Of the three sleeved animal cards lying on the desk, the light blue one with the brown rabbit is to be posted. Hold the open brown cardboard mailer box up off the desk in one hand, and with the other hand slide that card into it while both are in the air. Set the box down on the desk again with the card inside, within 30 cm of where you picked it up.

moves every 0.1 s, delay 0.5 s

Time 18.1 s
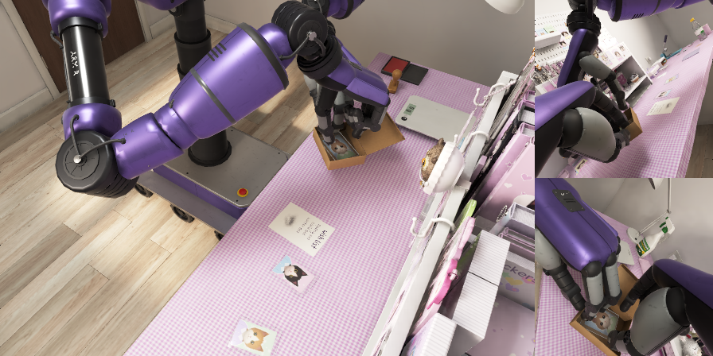C549 R549660430501599489595503531027t526544718i526620720m511575627r483570616l462568604e417630377 L540675454509586451484550585000t530404707i537383721m507384720r483430616l463431604e607596606

R509486468e507490497 L499533502
R507488475 L500526502
R504491482 L499517501
R502494488 L499513501
R500497495 L499508500
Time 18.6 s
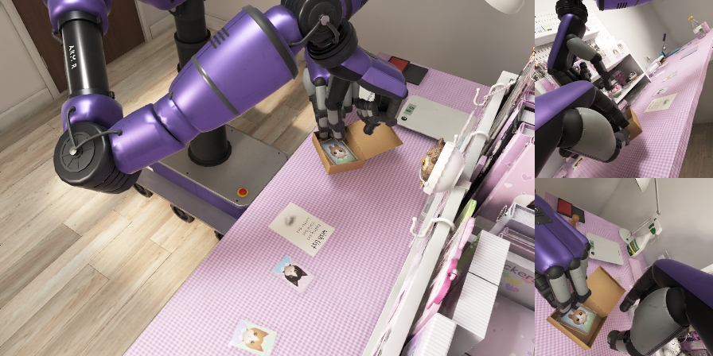C549 R554646413500599490595503532028t526544718i526620720m511576630r483570616l462568604e420622374 L540685454509587451485550585000t531403706i537382721m507384720r483430616l463431604e606602606

R499498499 L499505501
hold
hold
hold
Lt501499499i500496500m500497499
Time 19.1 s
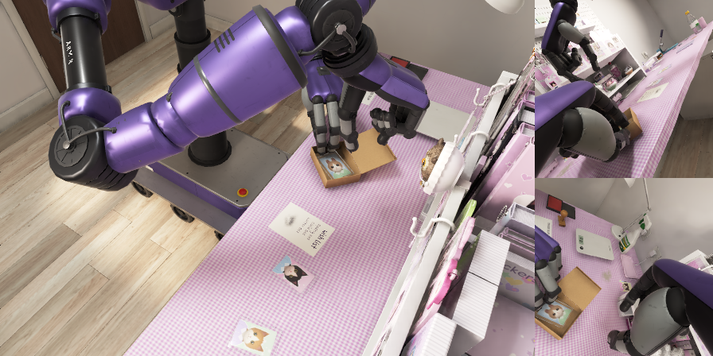C549 R557642404500599490595503532028t526544718i526620720m511576630r483570616l462568604e420618372 L540695454509586451484550585000t531403706i537382721m507384720r483430616l463431604e604611607

Li499497499
Li499497499m501497499
Lt501500500i499496500m501496499
Lt501499501i500493501m500495500
Lt501499500i500493501m499494501
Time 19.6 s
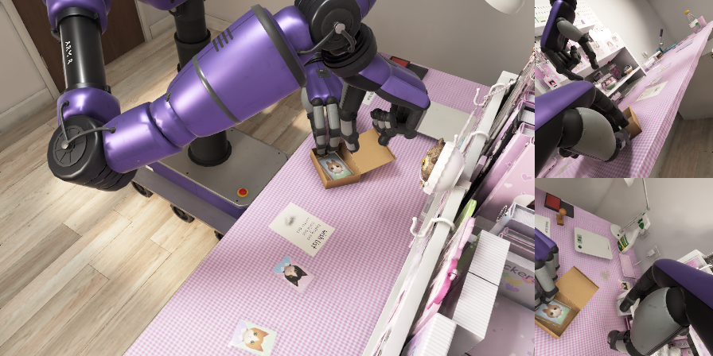C549 R557642404500599489595503531028t526544718i526620720m511576630r483570616l462568604e420618372 L540696454509586450484550585000t531403706i537382721m507384720r483430616l463431604e604612608

Lt500499499i501496500m499494501
Li501497499m500495500
Li501497500m500496500
Li500497499m500496500
Lm500496500
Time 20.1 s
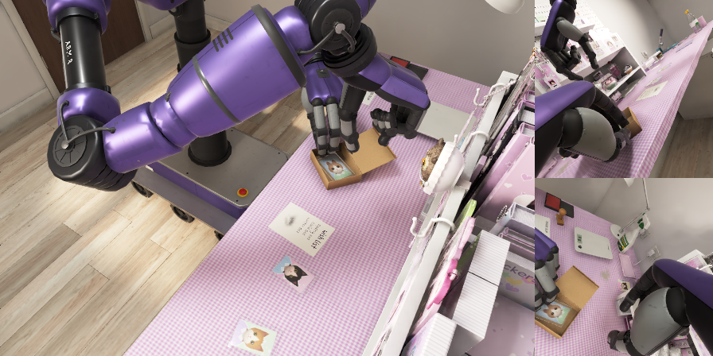C549 R557642404500599489595503531028t526544718i526620720m511576630r483570616l462568604e420618372 L540696454509586450484550585002t532402706i536372721m507376719r483430616l463431604e604612608

Li500498499
Li500500499
L499492501
L499484502i500501500e504486498
L498474504e506477498
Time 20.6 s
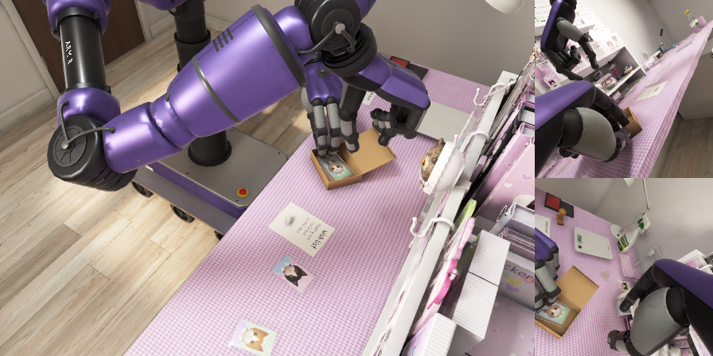C549 R557642404500599489595503531028t526544718i526620720m511576630r483570616l462568604e420618372 L540696454509586450484550585006t532401705i537368720m507369720r483430616l463431604e604612608

L497468508
L495465519
L493467530e510475519
L493472531
L494480525
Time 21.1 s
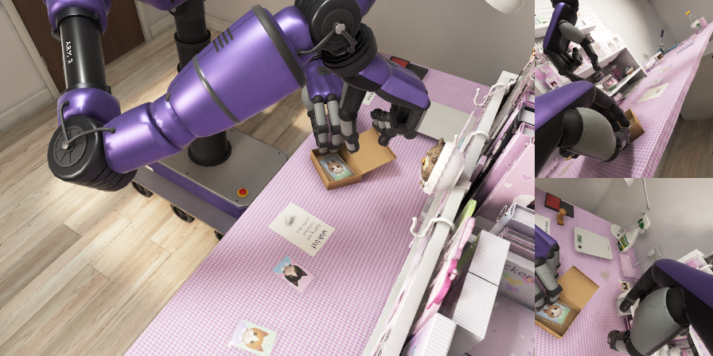C549 R557642404500599489595503531028t526544718i526620720m511576630r483570616l462568604e420618372 L540692455509586450484551585008t532401705i537368719m507367720r483430616l463431604e605607608

Ri500499500m499500500 L495487518
L497491513
L497495508
L498499503
Ri500499500
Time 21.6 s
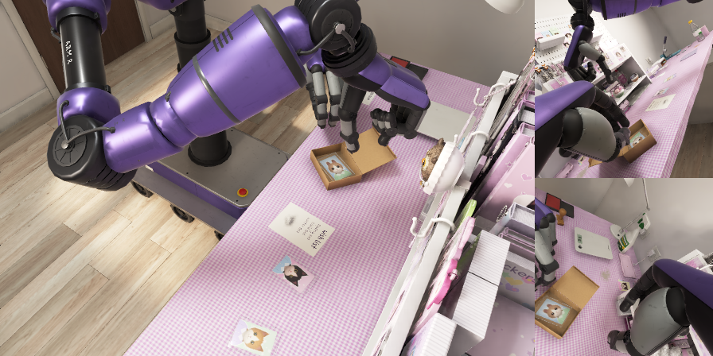C549 R557642404500599489595503531028t526544718i526620720m511576630r483570616l462568604e420618372 L537673468509586449484551584008t532401705i537368720m507367720r483430616l463431604e609597617

Rm499500500
hold
Ri500500499
Ri501500499
Rm499500500 L498500501
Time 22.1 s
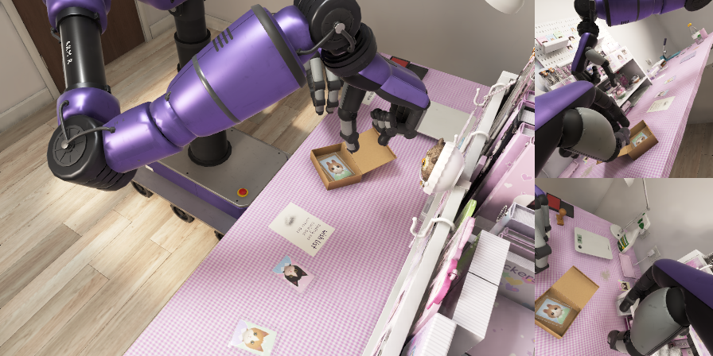C549 R557642404500599489595503531027t526544718i527620720m511576630r483570616l462568604e420618372 L537671471509586450484551585008t532401705i537368720m507367720r483430616l463431604e610596619

hold
hold
Rm499500500 L499499501
hold
Rm498500500
Ri501500500
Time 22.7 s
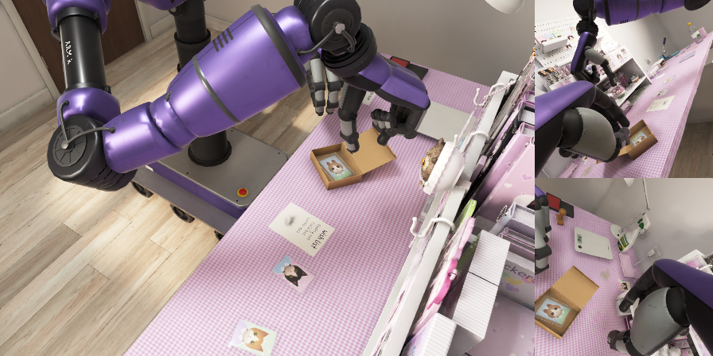C549 R557642404500599489595503531027t526544718i529619719m509576630r483570616l462568604e420618372 L537671471509586451484550585008t532401705i537368720m507367720r483430616l463431604e609596619

hold
Ri501500500m498500500
hold
hold
Rm499500500
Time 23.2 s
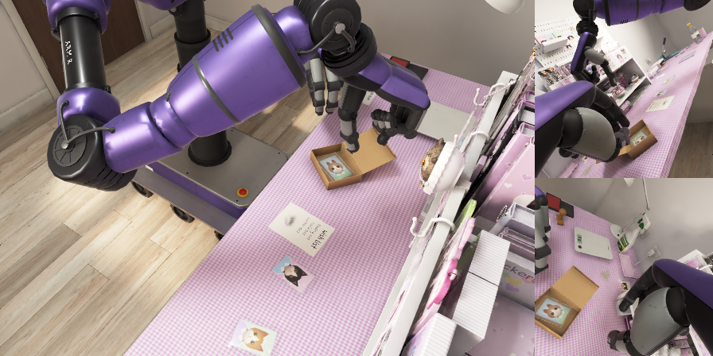C549 R557642404500599489595503531027t526544718i529619719m508576630r483570616l462568604e420618372 L537671471509586450484550585008t532401705i537368720m507367720r483430616l463431604e610596619

hold
Ri500501500m498500500
hold
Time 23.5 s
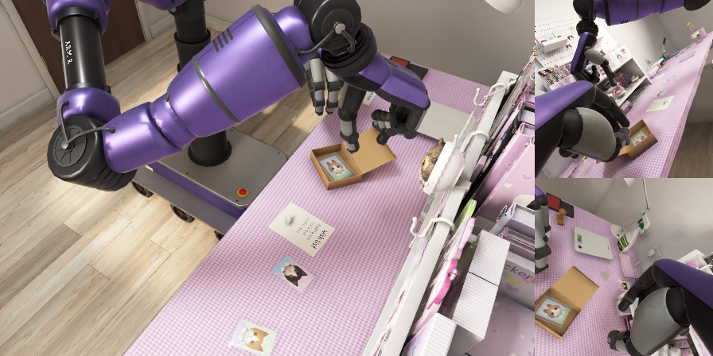C549 R557642404500599489595503531027t526544718i531619719m507576630r483570616l462568604e420618372 L537671471509586450484550585008t532401705i537368720m507367720r483430616l463431604e610596619

Ri501500500m498500500
hold
Rm498500501
hold
Ri499500500m498500500
Ri500499500
Ri500499500m498501500
Ri499500500
Ri499500500
hold
hold
hold
hold
hold
hold
Rr499500500
hold
hold
hold
hold
hold
hold
hold
hold
hold
hold
Rr501500500
hold
hold
hold
hold
Rr499500500
hold
hold
hold
hold
hold
hold
hold
hold
hold
hold
Rr501500500
hold
hold
hold
hold
Rr499500500
hold
hold
hold
hold
hold
hold
hold
hold
hold
hold
Rr501500500
hold
hold
hold
hold
hold
Rr499500500
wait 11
Rr501500500
hold
hold
hold
hold
Rr499500500
hold
hold
hold
hold
hold
hold
hold
hold
hold
Rr501500500
hold
hold
hold
hold
Rr499500500
hold
hold
hold
hold
hold
hold
hold
hold
hold
Rr501500500
hold
hold
hold
hold
hold
Rr499500500
hold
hold
hold
hold
hold
hold
hold
hold
hold
hold
Rr501500500
hold
hold
hold
hold
hold
Rr499500500
done
